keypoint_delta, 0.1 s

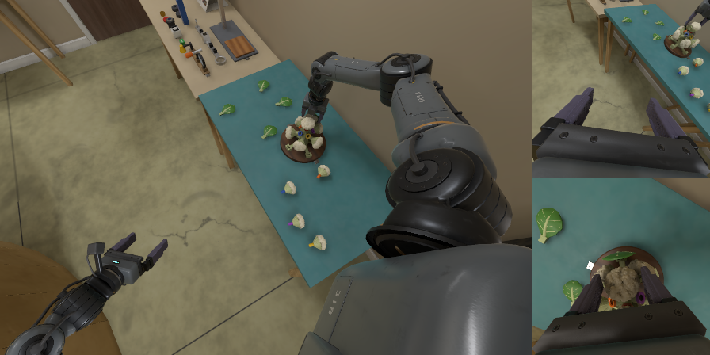R 206 787 661, 5 99 13, 91 1 -41, 67. L -347 662 94, 19 66 73, 98 -7 -19, 94. Base. Camera 918, 0 91 41, 100 0 0

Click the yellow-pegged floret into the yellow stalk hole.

R502492503493500503507500497 B500500500
